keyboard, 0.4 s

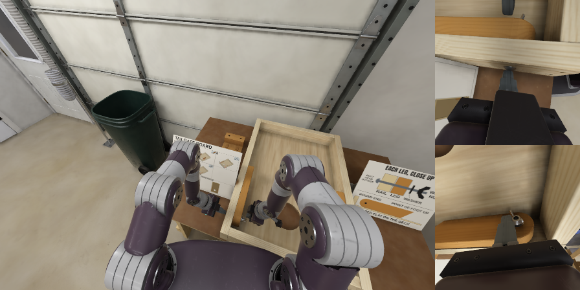R 161 839 301, -25 95 19, -35 9 -93, 0. L 26 867 334, 61 80 -1, -33 25 -91, 0. Base. Camera 926, 0 73 69, 100 0 0

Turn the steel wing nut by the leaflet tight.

R> a16 r9 s42 L> s1
